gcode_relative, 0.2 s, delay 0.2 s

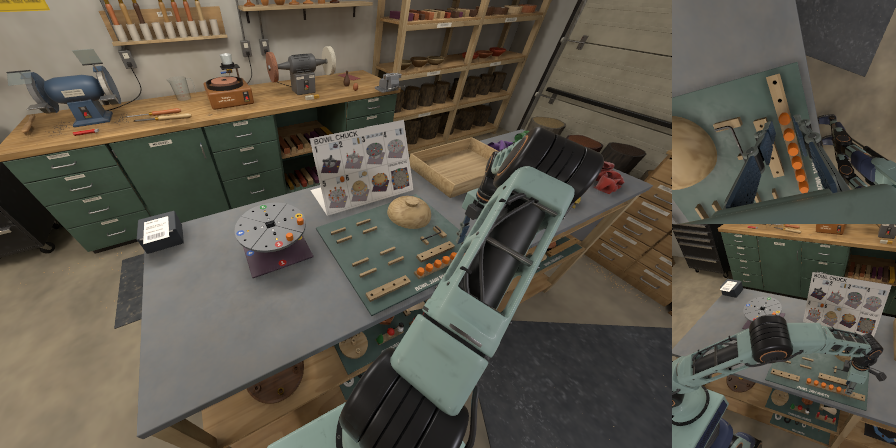R 352 -539 77, 0 0 -100, -100 -2 0, 34. Base. Camera -5 99 715, 66 -31 -68, -43 -90 0

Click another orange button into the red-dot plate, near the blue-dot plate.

G91 G1 X-0.1 Y-0.1 Z-8.0
